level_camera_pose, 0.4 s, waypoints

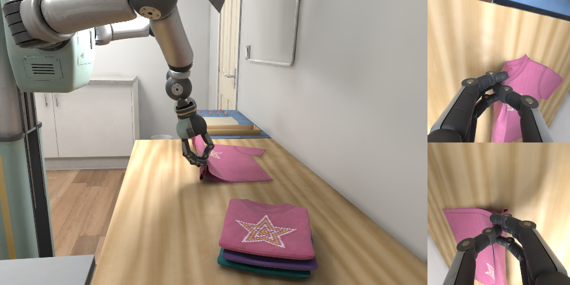R -28 327 971, 30 95 4, -95 30 -12, 0, tips 0 -3 142, 23 -5 140, 0 14 147, -23 -1 142. L -79 326 1348, 30 95 4, 95 -30 12, 0, tips 0 -2 140, 23 6 140, 0 -14 148, -23 -2 144. Base. Camera 398, 1 27 96, 100 -3 0
R493582493530595504405530488000t500500500i500500500m500500500r500500500 L480581587530595504595470512000t500500500i500500500m500500500r500500500 B500500500

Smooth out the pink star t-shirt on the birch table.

R487586492535594505407535489000t500520487i500501500m500480492r500494497 L474586586534594504593466512000t500484489i500499500m500522490r500509496
